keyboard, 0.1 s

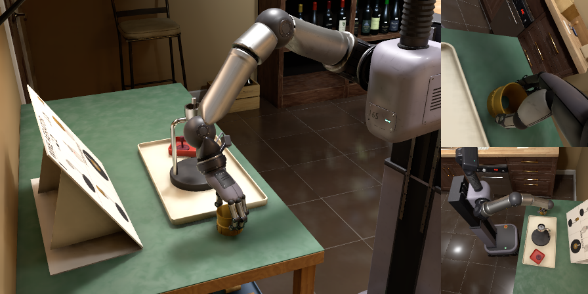R 3 633 916, -9 99 10, 69 14 -72, 51, tips 13 10 104, 18 74 105, 3 74 105, -10 69 102. Base. Camera 666, -1 45 89, 100 3 0

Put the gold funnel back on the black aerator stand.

> r2 x15 index 0 -1 -1 middle 0 -1 0 ring 0 -2 0
